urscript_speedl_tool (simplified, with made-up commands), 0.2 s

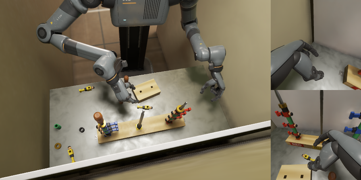R 27 780 322, 60 78 18, 13 13 -98, 35, tips 17 11 124, 27 81 125, 6 44 75, -13 40 67. L 421 798 334, -39 82 -42, -83 -12 54, 32, tips 17 -13 123, 27 -80 125, 6 -44 75, -13 -40 66. Camera 949, 4 91 41, 100 -4 0

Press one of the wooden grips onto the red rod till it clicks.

right: speedl(in_tool([-0.216, -0.027, -0.018, 0.07, 0.06, -0.08]), a=5)
right: rq_move(164)
right: set_thumb([0.000, 0.000, 0.000])
right: set_index([0.000, 0.000, 0.000])
right: set_middle([0.000, 0.000, 0.000])
right: set_ring([0.000, 0.000, 0.000])
left: speedl(in_tool([0.000, 0.000, 0.000, 0.00, 0.00, 0.00]), a=5)
left: rq_move(170)
left: set_thumb([0.000, 0.000, 0.000])
left: set_index([0.000, 0.000, 0.000])
left: set_middle([0.000, 0.000, 0.000])
left: set_ring([0.000, 0.000, 0.000])
